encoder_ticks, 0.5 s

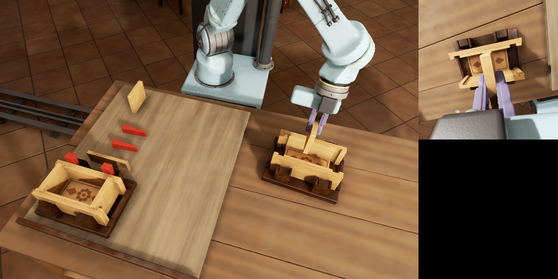R joints -40 25 9 91 -42 64 49, 485 357 167, 35 -4 -94, -12 -99 0, 11. Torso joints 326. Camera 987 227 689, -60 -16 -78, -26 97 0
1598,2327,2145,3084,1568,2779,2605,11,326

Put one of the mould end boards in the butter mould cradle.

1531,2451,2134,2903,1535,2864,2615,0,326
